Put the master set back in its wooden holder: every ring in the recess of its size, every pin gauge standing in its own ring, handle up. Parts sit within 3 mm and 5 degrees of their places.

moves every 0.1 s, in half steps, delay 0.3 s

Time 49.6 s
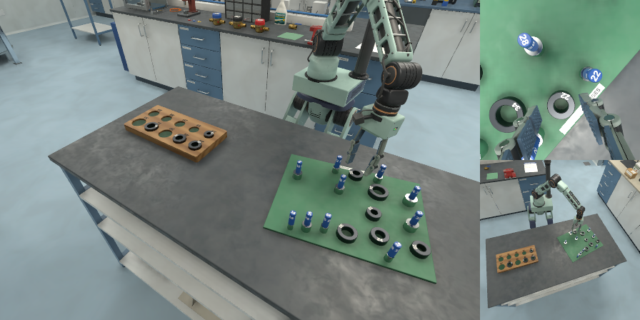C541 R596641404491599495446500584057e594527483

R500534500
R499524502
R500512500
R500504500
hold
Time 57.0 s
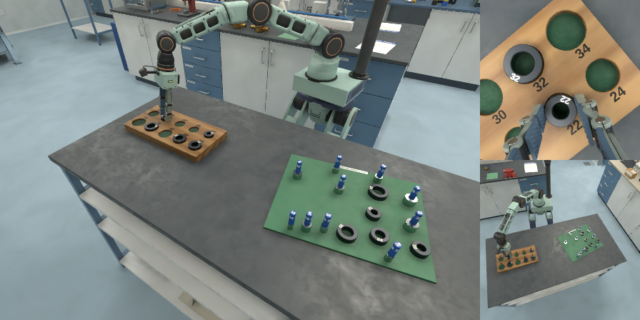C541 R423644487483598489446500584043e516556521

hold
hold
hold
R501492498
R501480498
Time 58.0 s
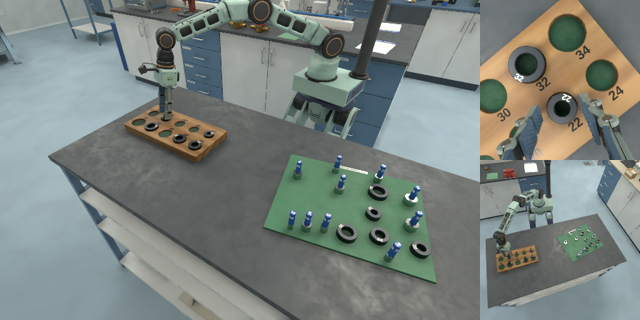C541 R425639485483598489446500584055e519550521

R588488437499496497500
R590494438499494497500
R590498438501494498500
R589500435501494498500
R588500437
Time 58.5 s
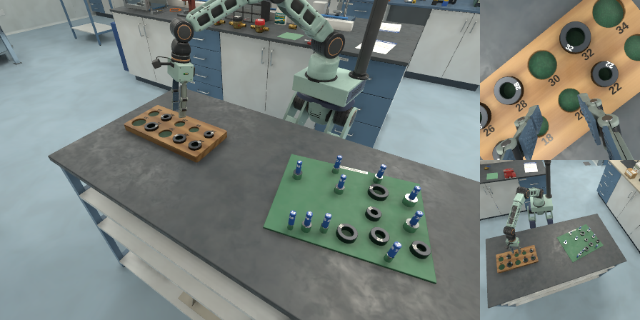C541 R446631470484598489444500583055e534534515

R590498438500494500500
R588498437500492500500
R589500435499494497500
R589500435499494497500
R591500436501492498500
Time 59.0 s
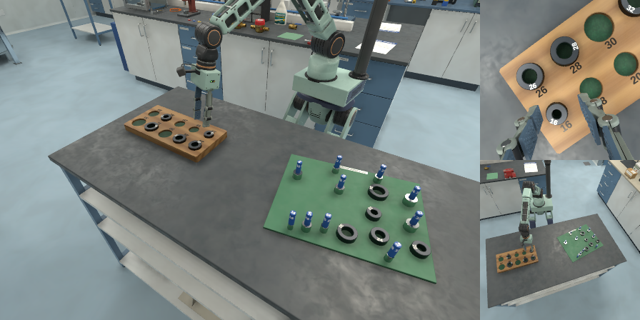C541 R471631453484598489439499580055e547525509

R590500438501492498500
R591500436501494498500
R589498435500494500500
R591498436498492499500
R588500437498492499500
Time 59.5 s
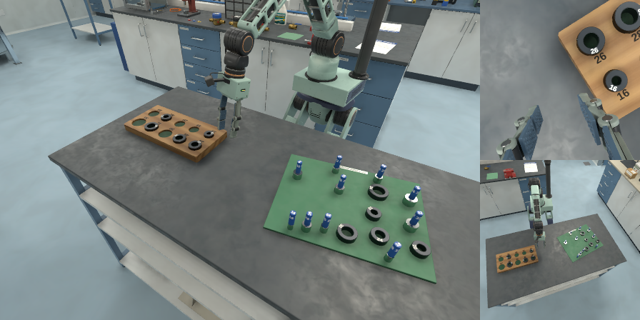C541 R495631435486598488435500576055e557522503

R589500435501492498500
R592500434501492498500
R591500436500494500500
R587500438500494500500
R588500437500494500500
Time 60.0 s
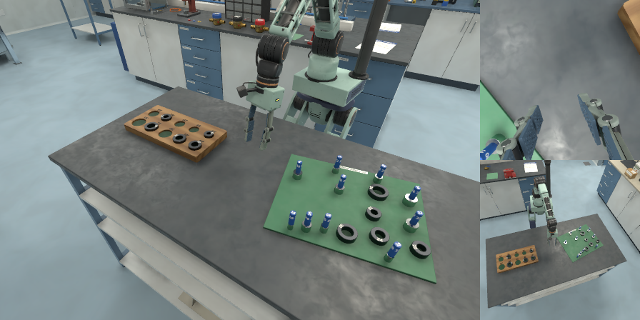C541 R520630418487598487429500571055e566523496

R588500437498494499500
R590498438498492499500
R591500436501492498500
R588500437501494498500e523530463
R588500437498494499500
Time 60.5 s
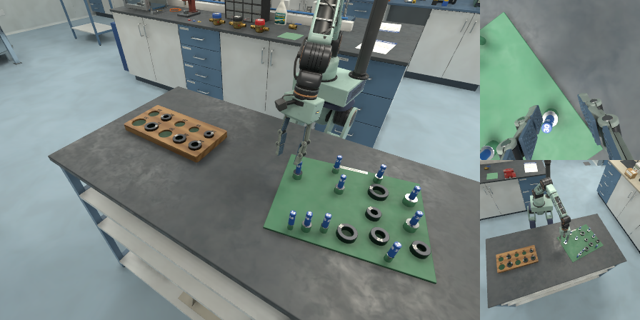C541 R544630400488598487426500567055e576527487

R587500438
R590500438500496500500
R591502436500494500500
R589506435
R587514438498498499500
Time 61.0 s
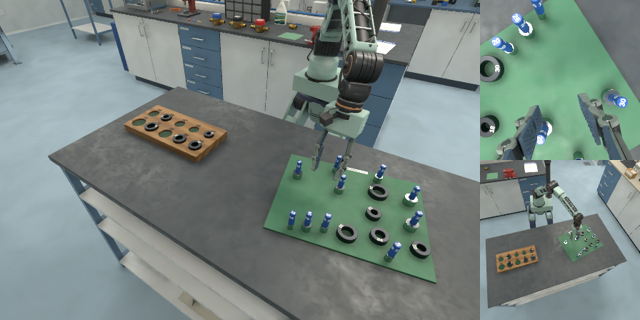C541 R571630382489598487422500562055e584537475

R583526441
R565536454
R540542470
R516536484
R506518494498498499500
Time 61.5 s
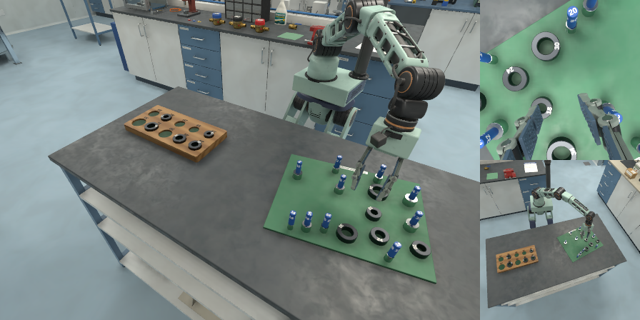C541 R591634367489599487421500561055e595556463

R501506498
hold
hold
hold
R500510500
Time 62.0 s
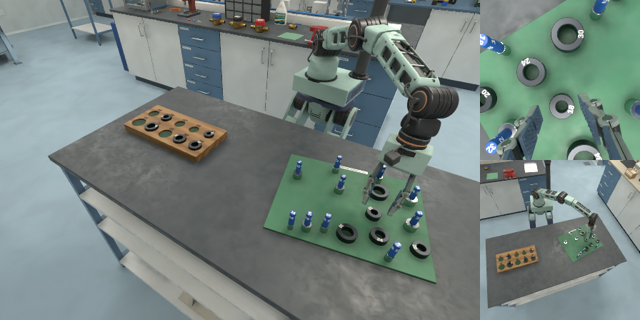C541 R595640364489598486420500560055e597561461

R500520500
R500530500
R500532500
R500526500
R500512500
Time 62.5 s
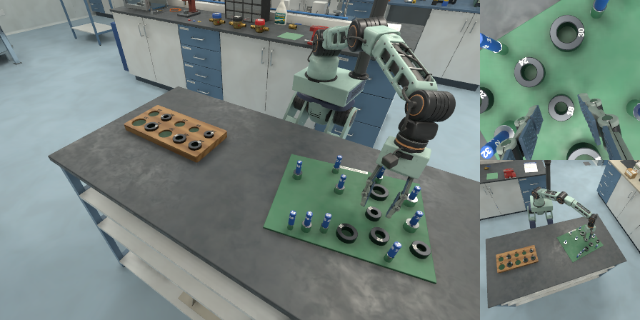C541 R595644364490598486420500560055e596561461

R500504500
hold
hold
R500500500500500500475
hold
hold
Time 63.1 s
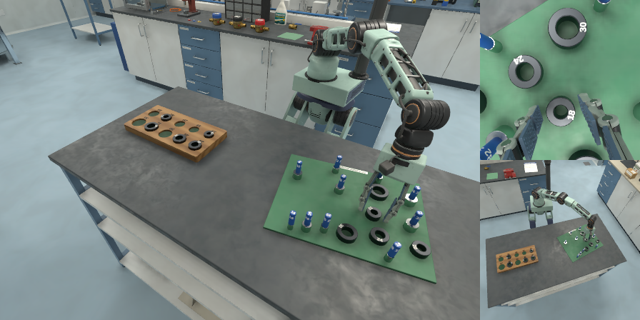C541 R595648364490598486420500560055e596562460

hold
hold
hold
hold
hold
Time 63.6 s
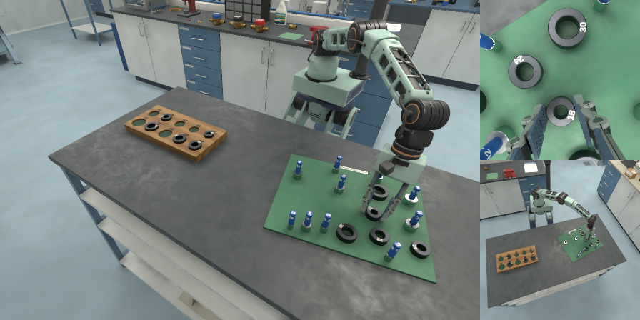C541 R595648364490598486420500560040e596562460

R500484500
R499466502
R492438507
R481418514
R457418531
R435434546
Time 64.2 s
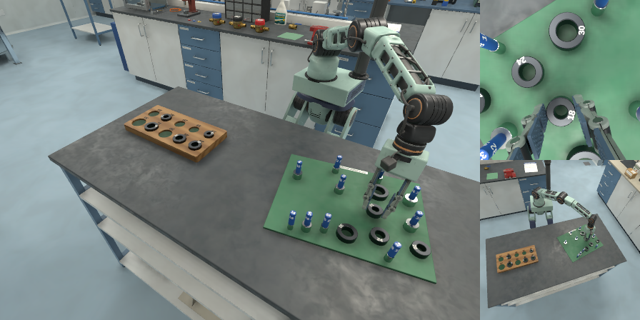C541 R594638365489598486420500560039e596559462

R418458557
R411476565
R411492565499502502500
R408500566
R408504568
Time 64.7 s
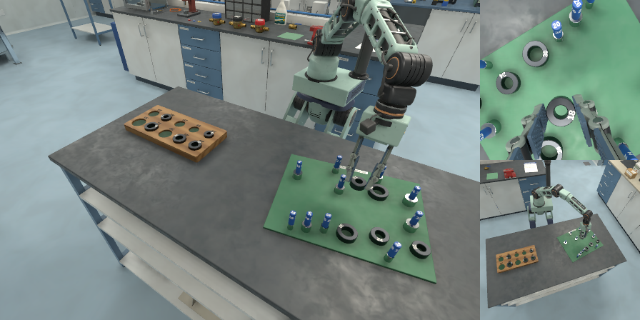C541 R577626377490598485420501560039e587538474

R408504568502500501500
R408504566499500502500
R411504565
R409504564499500502500
R409504564
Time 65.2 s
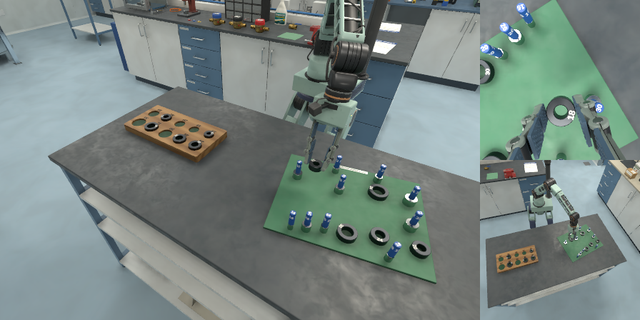C541 R552627395489598484420501561039e577526487

R411504565501500503500
R408504568
R408504566499500502500
R408504566499500502500
R411504565499500502500
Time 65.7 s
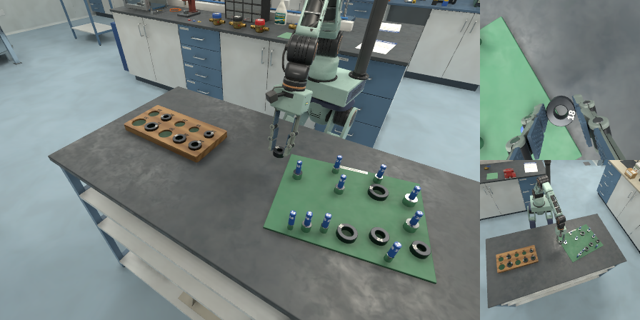C541 R525628415487598483420500560039e568521497

R409504564499500502500
R409504564499500502500
R408504566498502503500
R410504567
R411504565499500502500
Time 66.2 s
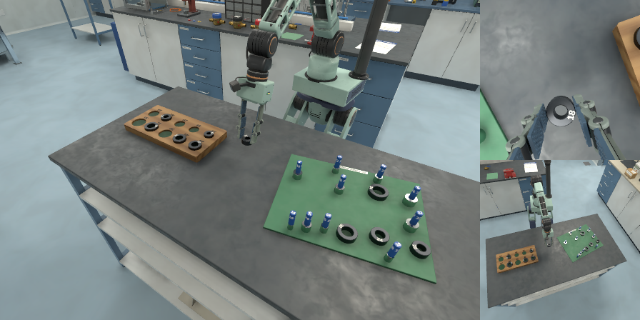C541 R502629430486597481420500560039e558520506

R408504566
R409504564499500502500e451516535
R408506566e451520535
R410508567
R416510561499500502500
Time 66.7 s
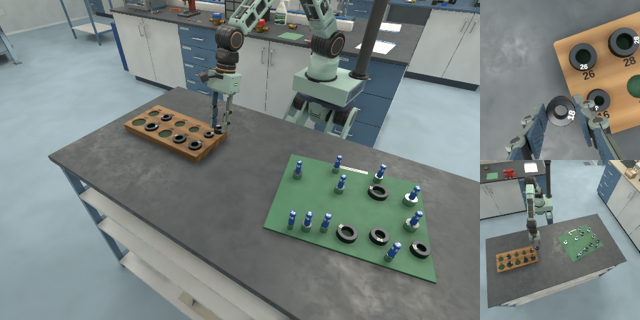C541 R478631448485597480420500560039e547523515

R421512555
R443518541
R465520526
R485514510
R495506504
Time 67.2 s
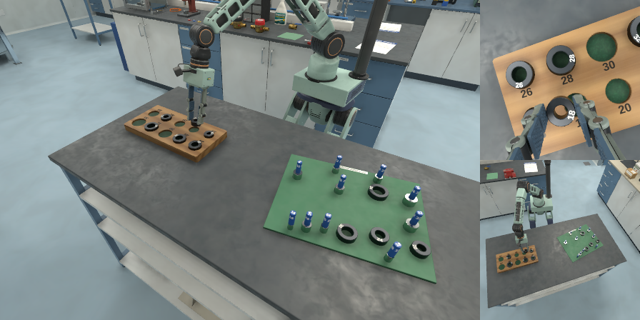C541 R456634464485597479420500560039e535530521

R500502500
hold
hold
hold
R502508501
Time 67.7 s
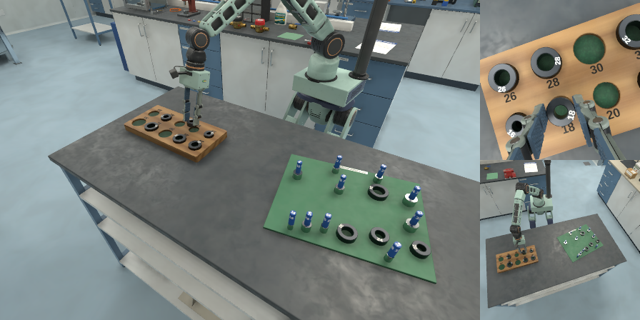C541 R454637465484597479420500560039e533531521

R503518499
R503526502
R504524505
R505520507
R504516505
R500512500
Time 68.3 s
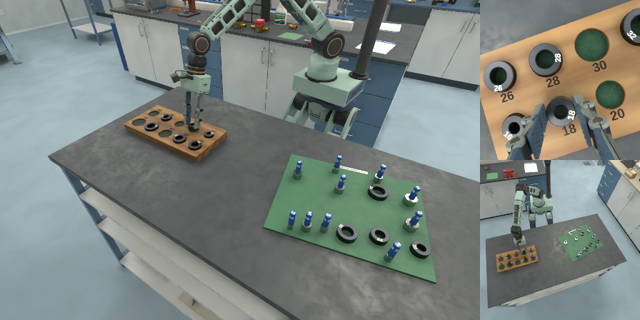C541 R455642465484597479420500560039e532532521

R497508498
hold
hold
R500502500
R500502500500500500500
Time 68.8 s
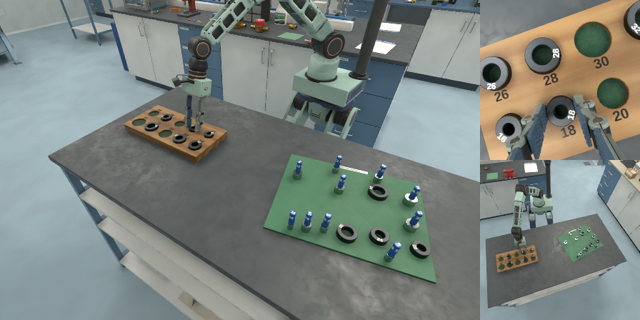C541 R455644466484597479420500560039e531533521

R500502500500500500511
hold
hold
hold
R501498498
R501488498
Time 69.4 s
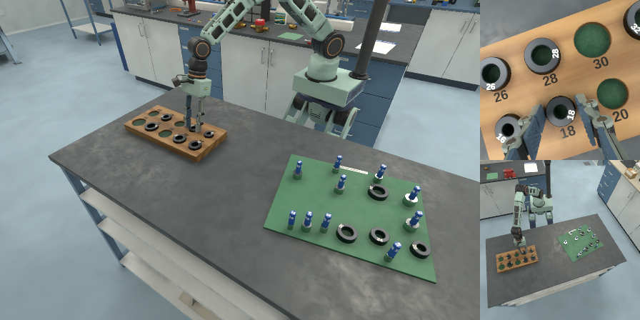C541 R455644466484596479420500561051e531533521

R504472497
R517454491
R536446481
R561462468
R583482457497500501500
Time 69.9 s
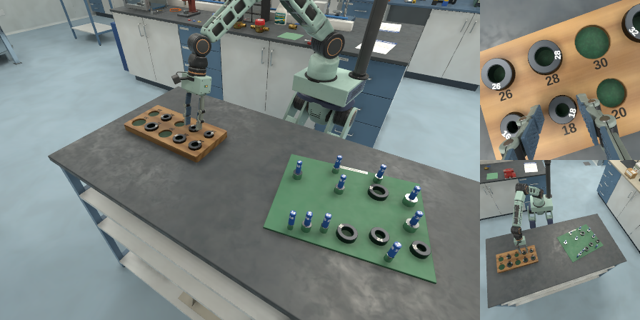C541 R457639465484596479420500561051e534531521

R595496448
R594498450497498501500
R594502450497498501500
R597502449496498503500
R597502449496498503500
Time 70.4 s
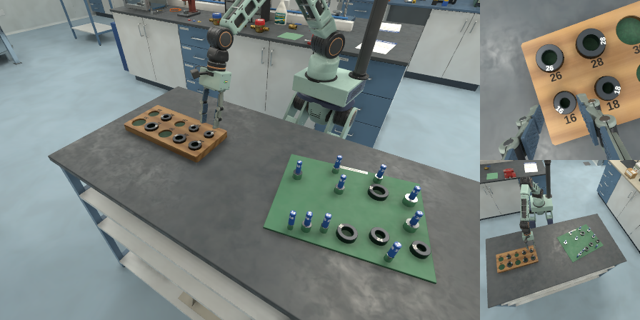C541 R478633453483596477420500560051e548521518

R597502449497498501507
R594502450497498501500
R595502448496498503512
R597502449495498502500
R593500451495498502506
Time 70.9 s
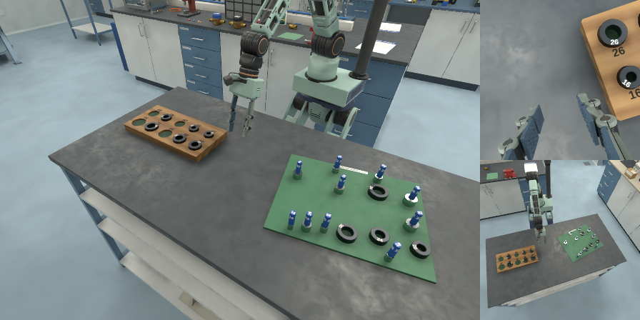C541 R504634440481595474419500559058e561515513

R593502451496498503500
R595502448496498503500
R598502447495498502500
R594502450494498503500
R594502450495498504500
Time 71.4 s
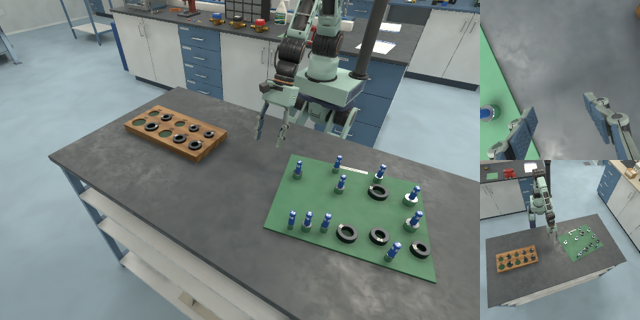C541 R531634426479593470418500558069e575513508

R597502449496498503500
R594500450496498503500
R593500451496498503500
R597502449495498502500
R595502448495498502500
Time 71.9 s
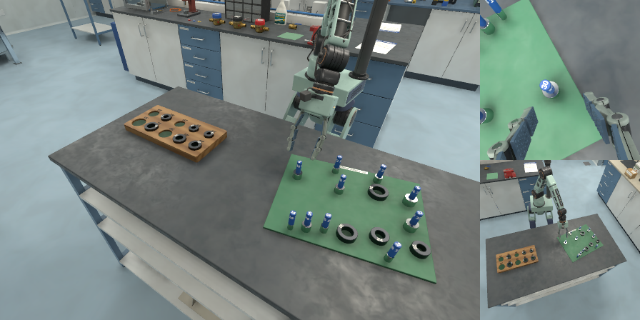C541 R557635412476591466417500556069e589514501

R596502451496498503500
R597502449496500503500
R597504449496498503500
R594506450
R588508453497500501500
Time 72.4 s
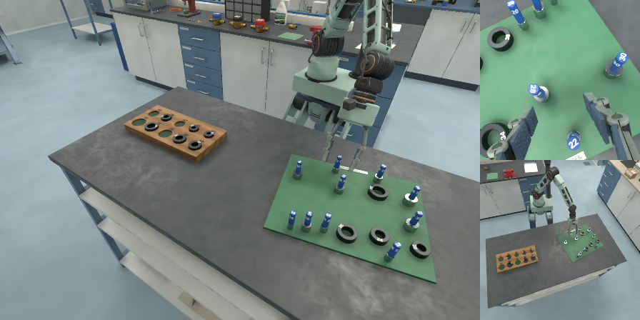C541 R583635398475589462417500556069e604519494

R582510456
R561516468
R538520480
R514516492
R504508497
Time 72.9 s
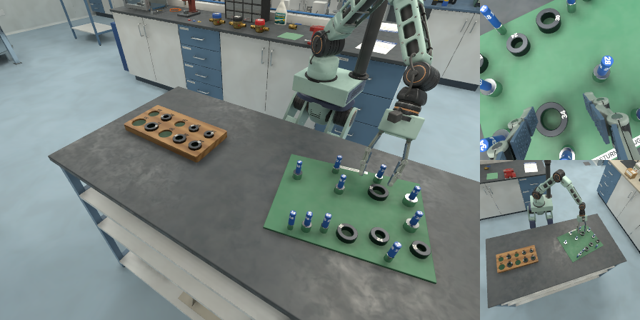C541 R605638386474588461417499555069e616527486

hold
hold
hold
R501508503
R501520503
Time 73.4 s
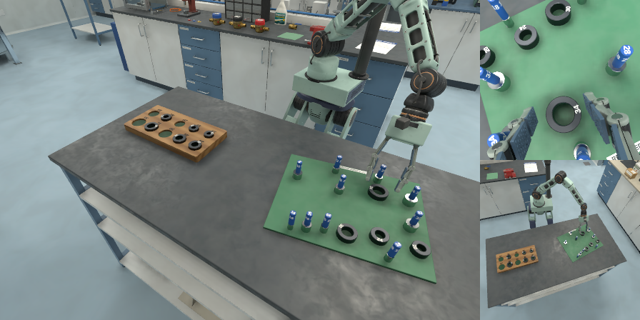C541 R607640385474588461417500555069e617529485

R502532501
R500534500
R500524500
R500512500
hold
R500502500
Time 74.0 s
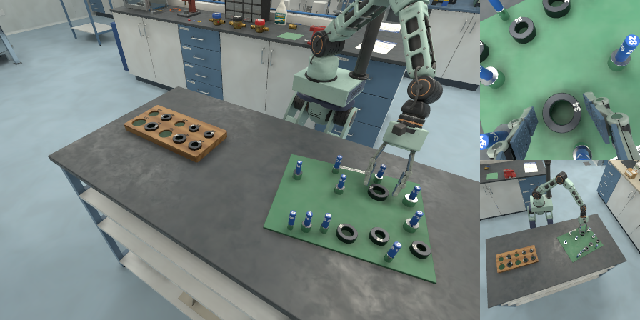C541 R607647386474588461417500555069e619532483

R500500500500500500477
hold
hold
hold
hold
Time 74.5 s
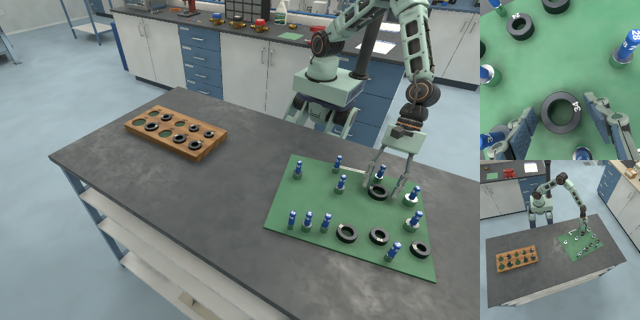C541 R607648386474588461417500555063e619532483

hold
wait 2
R500486500
R499468502
R491438504
R479418509
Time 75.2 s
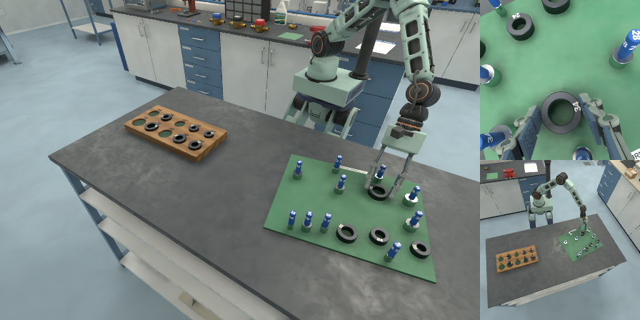C541 R607647386474588461417500555055e619532483

R454418520
R429434534
R411456540500502500500
R403474542500504500500
R401490543499506502500
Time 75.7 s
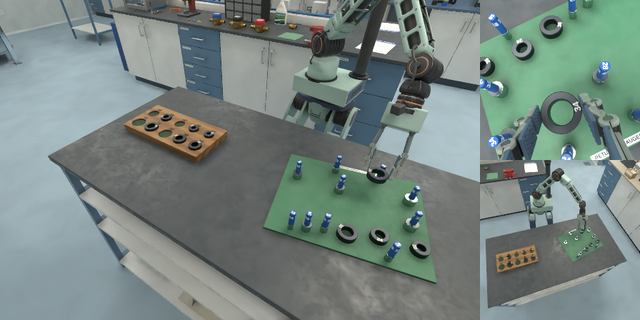C541 R598629390474588460416500555055e610521493

R400498545499506502500
R399502547501508503500
R400502545502508501500
R400502545499508502500
R397502546499508502500
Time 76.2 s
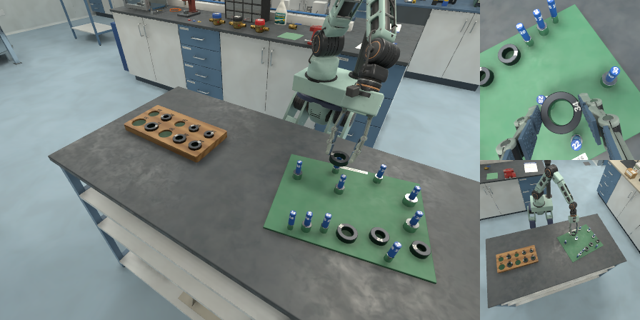C541 R571626402472588461419500559055e600514501

R400502545499508502500
R400502545499508502500
R400502545499510502500
R399502547499510502500
R400504545499508502500
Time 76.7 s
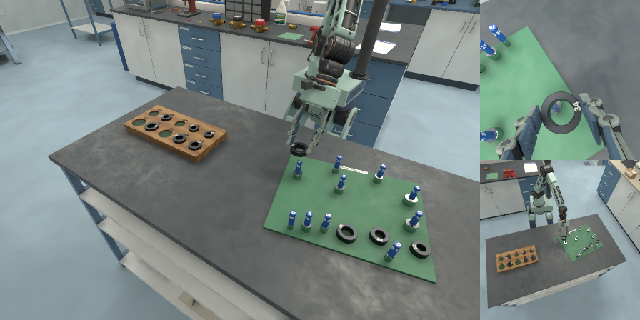C541 R543627414468587462424500564055e590512506

R399502547499508502500
R399502547499510502500
R397502546499510502500
R401502543499510502500
R399502547499510502500
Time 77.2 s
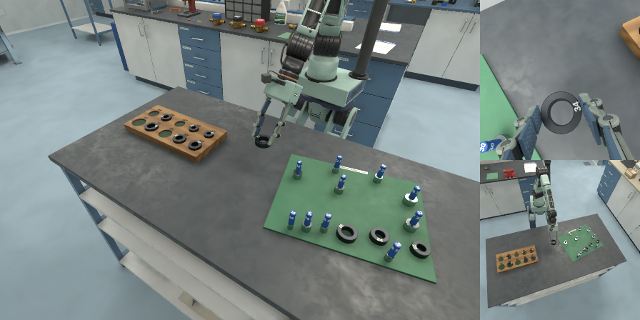C541 R515628427464586464429500571055e578512509

R400502548499510502500
R400502545499508502500
R400502545499508502500
R400502545498510503500
R400502545498510503500
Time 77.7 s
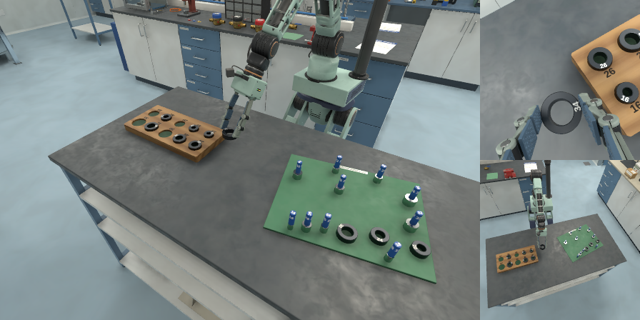C541 R488629439461586467436500577055e564515512

R400502545499508502500
R400502545499508502500
R401502546498508503500
R401502546498508503500
R401502546499508502500
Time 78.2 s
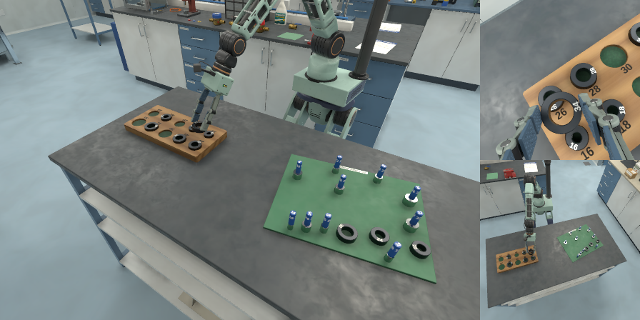C541 R460630451457585470442500582055e549521516

R402502544499508502500
R401500546499506502500
R399500547498506503500
R400502545498506503500
R401504543501506503500
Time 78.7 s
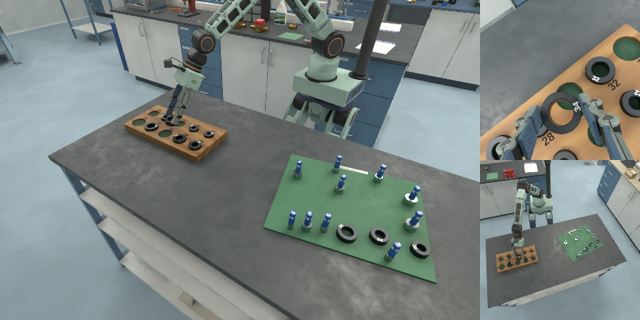C541 R433631463455585472448500585055e533531521

R401504543501504503500
R403508542
R415510537
R437514527
R459516516
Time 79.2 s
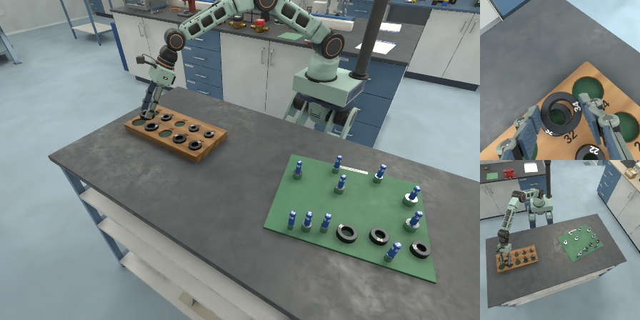C541 R406633475453584474451500587055e518551525

R480510507
R495504502
hold
hold
hold
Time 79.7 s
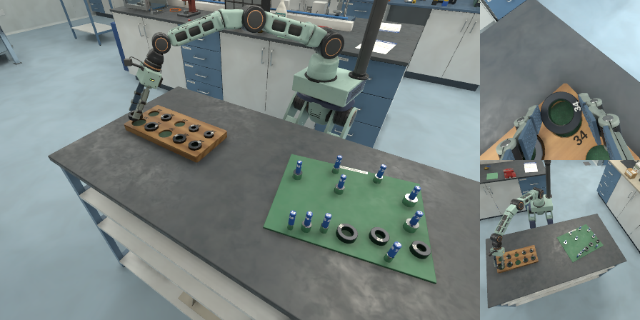C541 R396637480452584474452500588055e512564526

hold
R500508500
R503518499
R506524501
R507522504
R506520506
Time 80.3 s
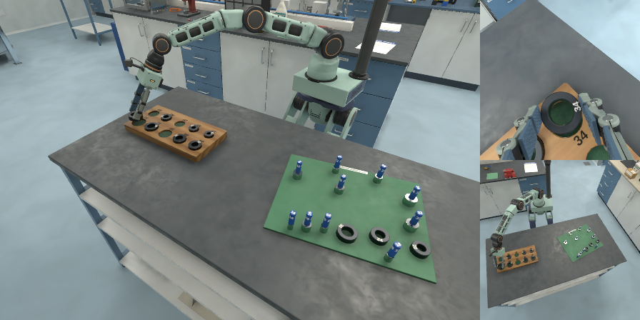C541 R396639480452584474452500588055e512564525

R507518504
R502510501
R498506499
hold
hold
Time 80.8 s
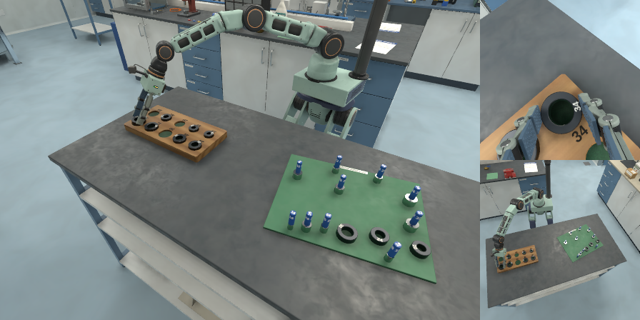C541 R397644480452583474452500588055e512563526

hold
R500502500500500500511
hold
hold
hold
R501494498
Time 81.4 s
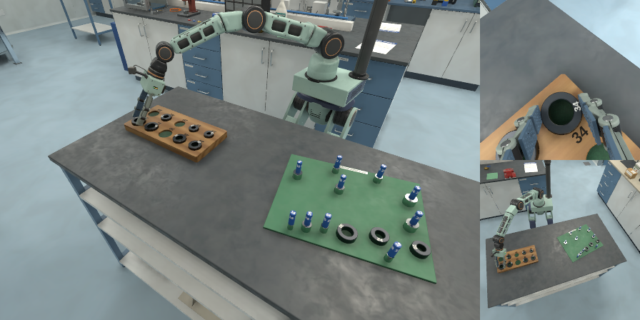C541 R397644480452584474452500588059e512564526

R501480498
R512464491
R532456479
R555460462
R575478448501498498500e541428488
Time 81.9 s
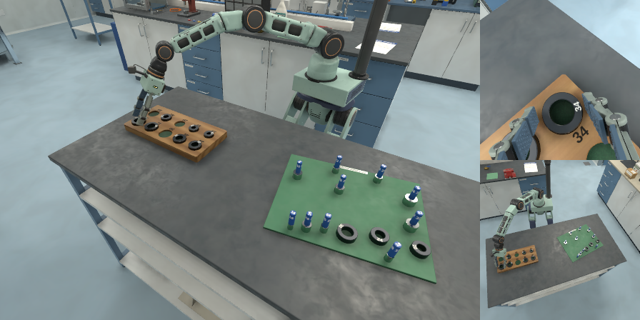C541 R397642480452584474452500588066e513561526

R586494440501496498500e541434484
R590500438501494498500e544442479
R592500437501492498500e544448474
R591500439500490496500e542458473
R589500439500490496500e541464475
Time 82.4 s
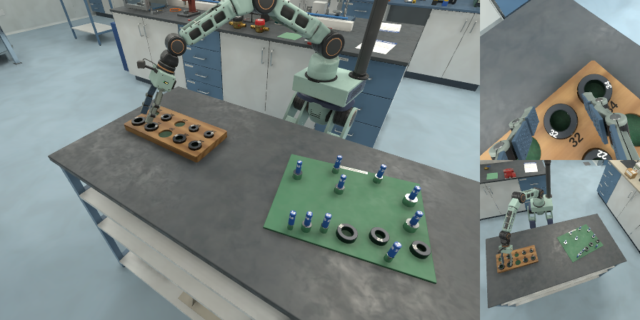C541 R416635467452584473450500587066e524542522

R589502439502490497500e541468475
R592502437502490497500e540470474
R590500438502490497500
R590500438502488497500
R590500438502488497500
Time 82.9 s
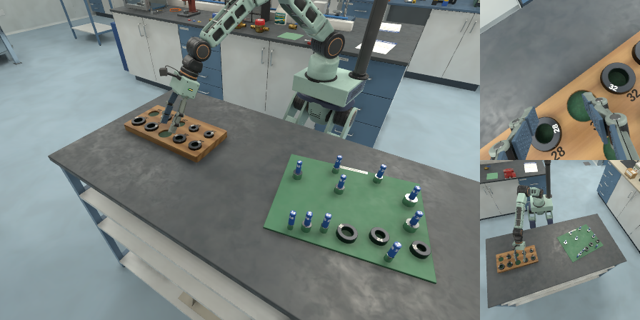C541 R441635450457585469442500582066e536532514

R590500438502488497497
R591500439501488498500
R591502439501488498500
R589502439502488497500
R591500436504488497496
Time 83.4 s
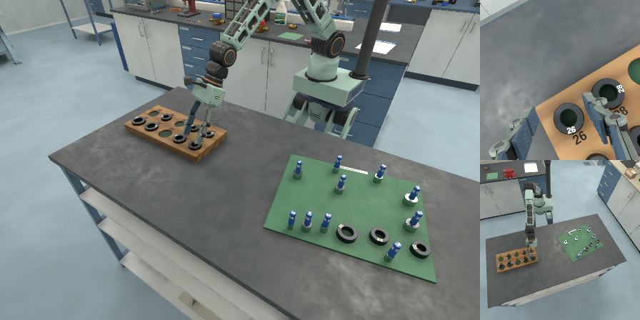C541 R465635433462586466434500575063e547526507

R590500438504488497500
R590500438502486497500
R591500439502486497500
R589500439501488498500
R592500437501488498500
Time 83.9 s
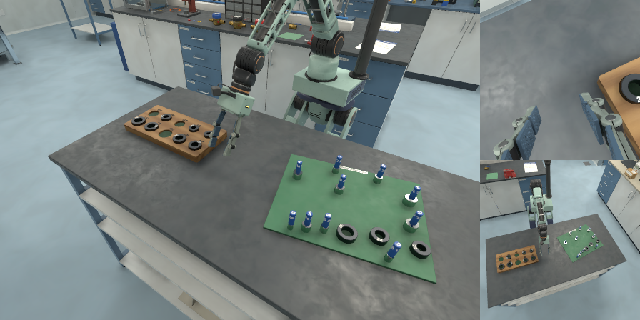C541 R490635417468588465426500567059e557525499

R590500438504488497500
R589500439504488497500
R592502437501486498500
R592502437501486498500
R589500439501488498500
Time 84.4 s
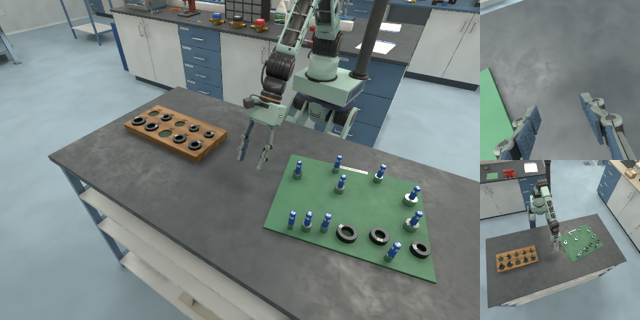C541 R515635400473589463419500558059e567526491

R592500437501488498500
R591500439503490499500
R589500439501490498500
R589500439501490498500
R590500438501490498500
